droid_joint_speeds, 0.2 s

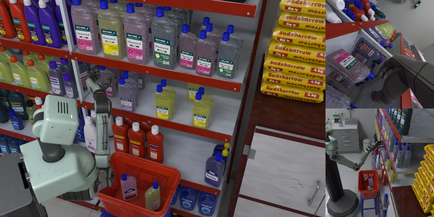R joints -60 36 112 19 -56 -102, 428 659 1277, 78 62 6, -62 78 0, 52, tips 19 21 149, 27 92 150, 5 92 150, -16 93 146. Torso joints 609. Base. Camera -6 -753 2247, 38 67 -64, 87 -50 0

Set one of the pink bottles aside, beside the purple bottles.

[-0.07, 0.26, -0.64, 0.24, 0.33, -0.28, 0.55, 0.000, 0.000, 0.000, 0.000, 0.000, 0.000, 0.000, 0.000, 0.000, 0.000, 0.000, 0.000, 0.000, 0.000, 0.000, 0.00]
